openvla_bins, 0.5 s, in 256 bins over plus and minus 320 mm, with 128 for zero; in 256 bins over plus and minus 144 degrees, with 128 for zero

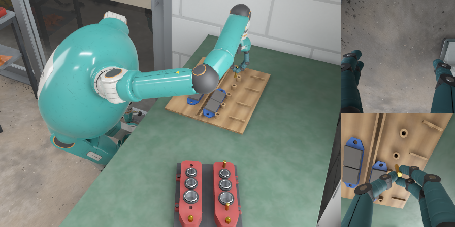R 259 -177 1419, 8 71 70, 100 -1 -9, 0, tips 0 -9 145, 12 10 148, -12 2 144. L -256 93 2249, 0 73 68, 10 68 -73, 126, tips 0 75 145, 12 -74 147, -12 -74 147. Base. Camera 1812, 0 -73 -68

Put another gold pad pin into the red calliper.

105 161 88 128 128 128 0 128 128 128 128 128 128 128 128 128 128 128 128 128 128 128 255 128 128 128 128 128 128 128 128 128 128 128 128
